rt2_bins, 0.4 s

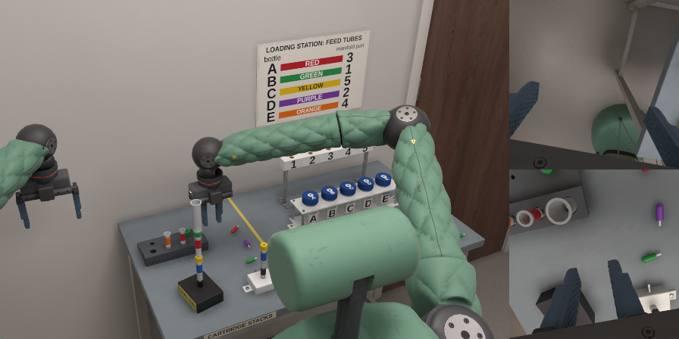R 740 19 140, -1 0 -100, 7 -100 0, 30. L 751 423 237, 0 0 -100, 0 -100 0, 110. Camera -425 349 1008, 80 -31 -50, -36 -93 1

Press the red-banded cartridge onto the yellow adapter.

0 163 171 121 128 128 128 186 128 128 128 128 128 128 0
